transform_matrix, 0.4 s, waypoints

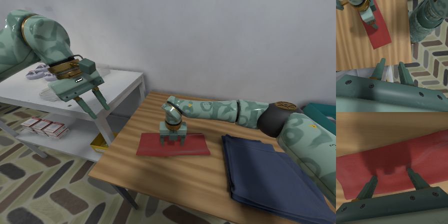R 523 -20 806, 1 0 -100, 0 -100 0, 82. L 486 225 1032, -6 -25 -97, -82 56 -9, 36. Base. Head 0 40. Camera 203 0 1265, 77 0 -64, 0 -100 0
right matrix: 1.000 -0.001 0.006 0.523 -0.001 -1.000 0.005 -0.020 0.006 -0.005 -1.000 0.806; gripper: 0.082
left matrix: -0.562 -0.825 -0.057 0.486 -0.793 0.557 -0.247 0.225 0.235 -0.094 -0.967 1.032; gripper: 0.036
base: 0.000 0.000 0.000
head: 0.001 0.698

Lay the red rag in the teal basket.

right matrix: 1.000 -0.001 0.006 0.523 -0.001 -1.000 0.005 -0.020 0.006 -0.005 -1.000 0.793
left matrix: -0.562 -0.825 -0.057 0.487 -0.793 0.557 -0.247 0.225 0.235 -0.094 -0.967 1.032
